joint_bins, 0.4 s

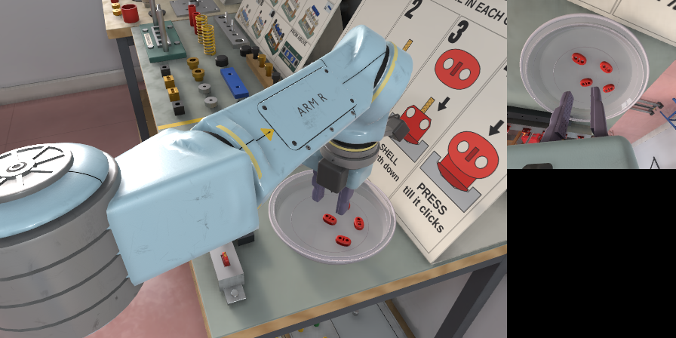R joints 30 83 82 64 133 -103 34, 722 -28 45, 0 1 -100, 51 -86 0, 28. Torso joints 497. Base. Camera 499 -358 445, 22 72 -66, 95 -31 -2

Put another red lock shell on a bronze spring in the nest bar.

127 132 126 126 123 132 125 99 128 128 128 128
